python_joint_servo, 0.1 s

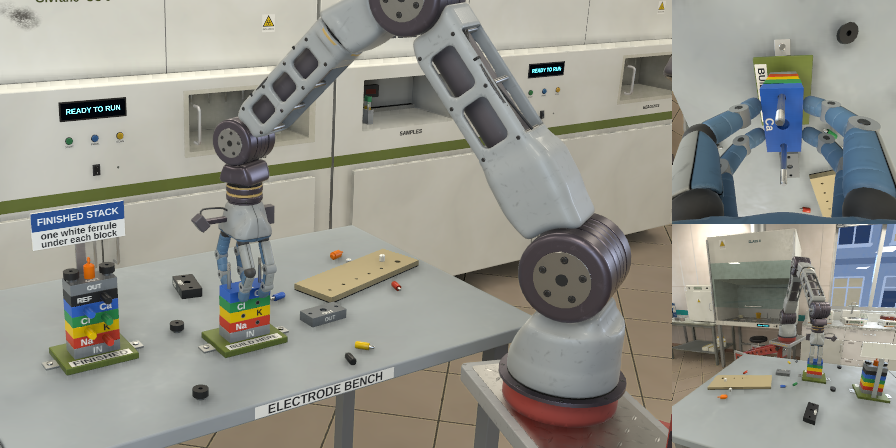R joints 44 32 105 1 44 27, 676 -378 101, 0 1 -100, 32 -95 -1, 40, tips 18 -29 146, 18 27 147, -18 27 147, -18 -29 147. Torso joints 398. Base. Camera 900 1036 699, -24 -91 -32, -97 25 3
arm.servo_j([0.773, 0.556, 1.825, 0.009, 0.772, 0.466])
arm.gripper.move(0.040)
arm.move_thumb(0.018, -0.029, 0.146)
arm.move_index(0.018, 0.027, 0.147)
arm.move_middle(-0.018, 0.027, 0.147)
arm.move_ring(-0.018, -0.029, 0.147)
torso.move(0.398)
base.move(0.000, 0.000, 0.000)

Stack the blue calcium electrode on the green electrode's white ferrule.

arm.servo_j([0.773, 0.554, 1.824, 0.009, 0.775, 0.465])
arm.gripper.move(0.050)
arm.move_thumb(0.018, -0.033, 0.146)
arm.move_index(0.018, 0.033, 0.147)
arm.move_middle(-0.018, 0.033, 0.147)
arm.move_ring(-0.018, -0.033, 0.147)
